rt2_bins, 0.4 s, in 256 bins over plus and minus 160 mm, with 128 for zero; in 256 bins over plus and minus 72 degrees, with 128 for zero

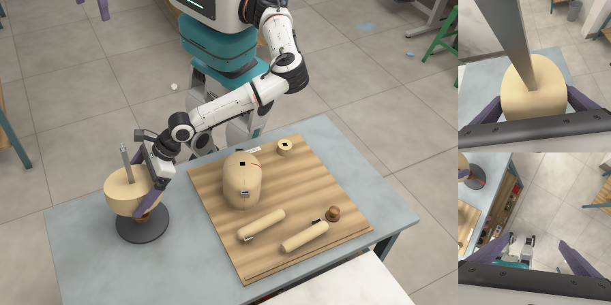R 411 -157 429, 0 0 -100, 0 -100 0, 128. L 654 291 141, 57 -24 -79, -38 -92 0, 121. Base. Camera 946 953 1078, -47 -47 -75, -70 71 0

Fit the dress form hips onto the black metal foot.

0 128 128 128 128 128 128 0 128 128 104 128 128 128 34 128 128 128
